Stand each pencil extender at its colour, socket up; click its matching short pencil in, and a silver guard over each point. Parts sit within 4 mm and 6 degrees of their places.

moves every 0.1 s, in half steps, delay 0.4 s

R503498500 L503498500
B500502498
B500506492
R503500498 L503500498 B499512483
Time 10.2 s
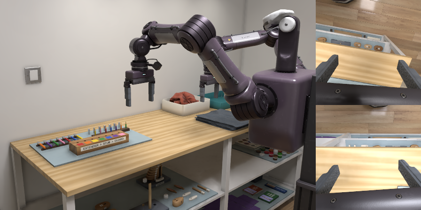C514 R567593652500600500431500428110e643511645 L484575559500600500431500428110e532506499

B498519475
B498526468
B499531460
B499536453
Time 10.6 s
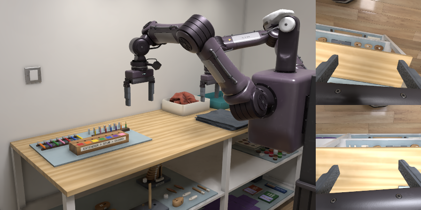C514 R569593652500600500429500430110e644511642 L483575561500600500429500429110e529506500

L499500499 B499541447
B499546441
B499550435
B499553431
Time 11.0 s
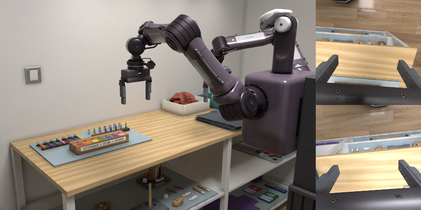C514 R573592649500600500422500437110e646511634 L479575567500600500422500437110e520506501

R500498497 B499556427
B499558423
B499560421
B499562419
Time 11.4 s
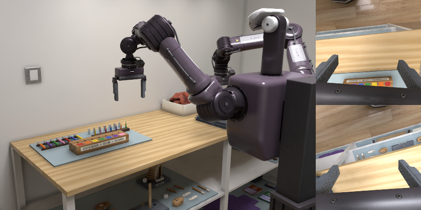C514 R580593642500600500411500455110e649511610 L471575582500600500411500455110e495506510

B500562419
B500562419
B500561420
B499559422
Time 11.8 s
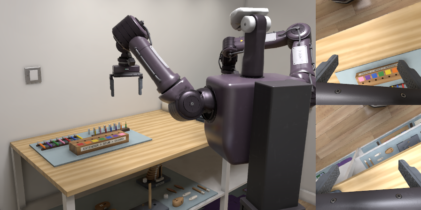C514 R587593632500600500402500478110e646511584 L467575600500600500402500478110e473506525

B499557425
B499555429
B499552432
B499548437
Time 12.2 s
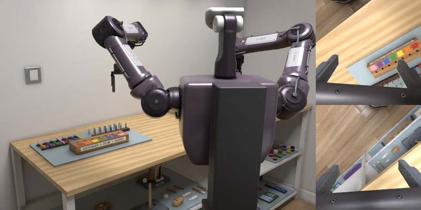C514 R591593621500600500400500503110e637511560 L466575620500600500400500503110e455506545

B499544443
B498539449
B498534456
B499528463
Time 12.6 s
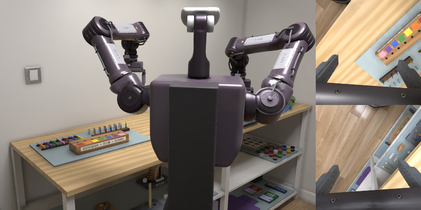C514 R592592611500600500403500524110e624511542 L470575636500600500403500524110e443506566

B499523470
B499517478
B499510486
B500504494
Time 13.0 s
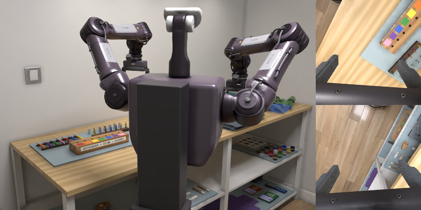C514 R592592604500600500407500537110e614511531 L475575646500600500407500537110e438506580

hold
hold
hold
hold
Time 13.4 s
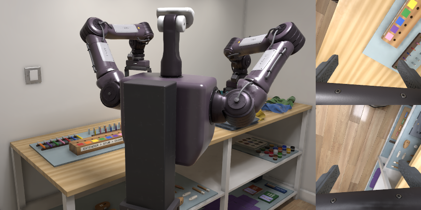C514 R592593602500600500409500541110e611511528 L477575650500600500409500541110e437506585

E501500
E515505
E543514
E578525
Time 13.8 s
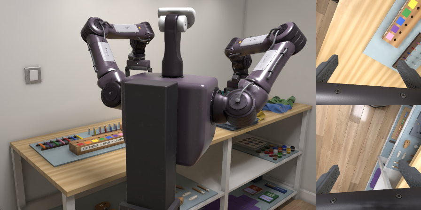C514 R592593602500600500409500541110e610511528 L477575649500600500409500541110e437506585

E607535
E625540
E627541
E613537
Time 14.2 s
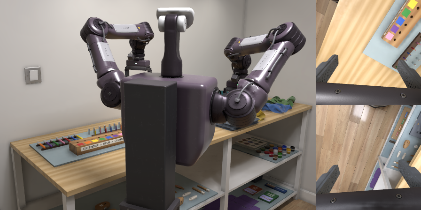C514 R592593602500600500409500541110e610511528 L477575649500600500409500541110e437506585

E584528
E549516
hold
hold
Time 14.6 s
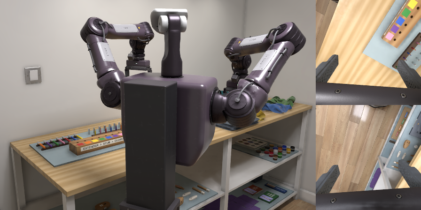C514 R592593602500600500409500541110e610511528 L477575649500600500409500541110e437506585

hold
hold
hold
hold
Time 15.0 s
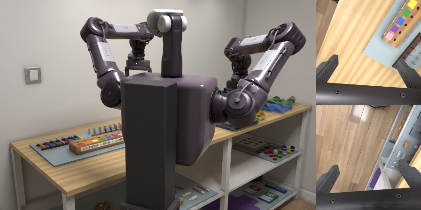C514 R592593602500600500409500541110e610511528 L477575649500600500409500541110e437506585

hold
L499498497500502500500
L496500500500506500500
L491502504498510499500
L484504507499512497500
L477506512499518497500
L471506514499522497500
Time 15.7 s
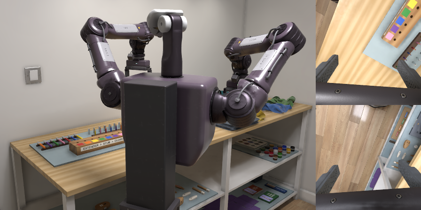C514 R592593602500600500409500541110e610511528 L476575650500600500410500543110e437506585

L468508516499526497500
L462508517500530496500
L455508518500534496500
L449508521500536496500
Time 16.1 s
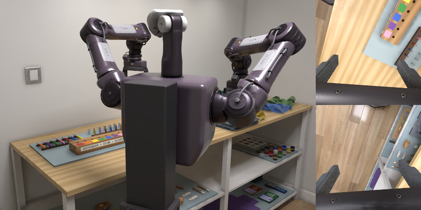C514 R592593602500600500409500541110e610511528 L472577653502600498416503555110e436507586

L444510521502540497500
L440510521504544498500
L433510519504544498500
L430508517504546498500e497510512
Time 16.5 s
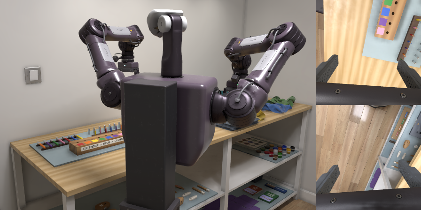C514 R592593602500600500409500541110e610511528 L462579658505600497433506574110e435508586

L425508514505548499500e496512511
L421508512505550499500e497510510
L421504510507550500500e498508508
L418502506506550501500e498506508
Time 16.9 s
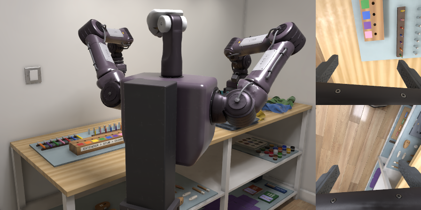C514 R592593602500600500409500541110e610511528 L447581663507600497462505592110e434509587

L417500503506552501500e498508508
L418498501507550504500e498508508
L420498495506548506500e498510508
L422496494506548506500e498508508
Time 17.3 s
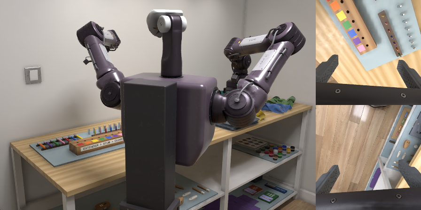C514 R592593602500600500409500541110e610511528 L429583666507600499499501600110e432511588

L427494490506544506500e497506510
L433492489503542506500e498508508
L438490487503540506500e499508509
L444490489503536506500
